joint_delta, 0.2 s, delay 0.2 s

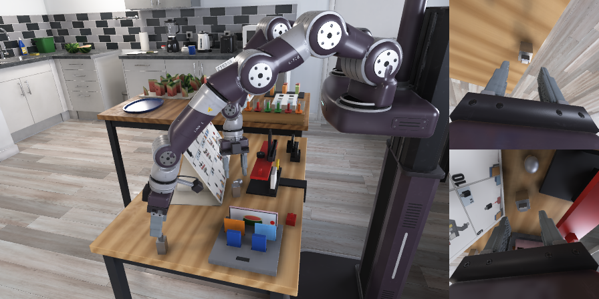R joints -36 79 -10 86 29 26 -107, 418 127 98, -9 19 -98, -89 -45 0, 52. L joints 27 65 38 32 5 32 -18, 557 435 97, 21 5 -98, -24 97 0, 53. Torso joints 808. Base. Camera 205 971 607, 26 -86 -43, -96 -27 -3

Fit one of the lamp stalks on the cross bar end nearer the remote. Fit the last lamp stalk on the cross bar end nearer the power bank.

R503574510428511490485500 L499617443444500496500500 B500500500
